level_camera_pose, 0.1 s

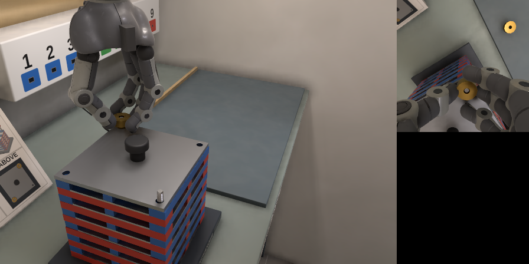R -117 262 490, 0 100 -1, 82 0 57, 23, tips 0 -18 175, 30 8 174, 0 28 180, -30 8 175. Base. Camera 462, 2 51 86, 100 -4 0
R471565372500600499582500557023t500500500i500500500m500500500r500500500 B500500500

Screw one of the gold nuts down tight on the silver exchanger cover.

R471566373500600500593500536006t500515494i500501501m500477493
